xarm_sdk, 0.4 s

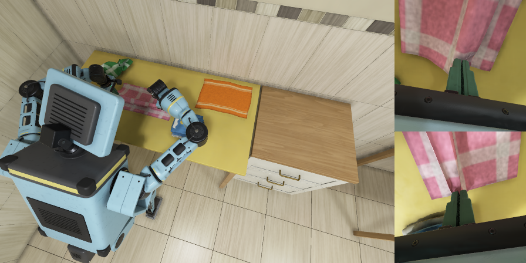R 574 -184 886, 15 -1 -99, 99 -1 15, 2. L 582 165 884, 14 0 -99, -99 1 -14, 1. Base. Camera 50 -520 1787, 41 12 -90, 26 -96 -1
right.set_servo_cartesian([573.9, -183.6, 886.3, 171.4, 0.3, 89.5])
right.set_gripper_position(14)
left.set_servo_cartesian([582.4, 165.3, 884.1, -171.9, -0.2, -90.4])
left.set_gripper_position(11)
base.move(0.0, 0.0, 0.0)

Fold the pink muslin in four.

right.set_servo_cartesian([557.7, -183.2, 848.5, 176.8, 0.3, 89.5])
right.set_gripper_position(0)
left.set_servo_cartesian([566.4, 165.2, 848.6, -177.2, 0.1, -90.4])
left.set_gripper_position(0)
